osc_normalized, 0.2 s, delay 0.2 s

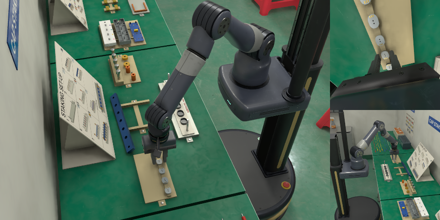R 509 264 830, 0 1 -100, 100 0 0, 29. Base. Camera 698 1082 1925, -18 -68 -71, -97 25 0

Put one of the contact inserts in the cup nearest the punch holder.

[0.000, -0.004, 0.022, 0.000, 0.000, 0.000, 1.00, 0.000, 0.000, 0.000]
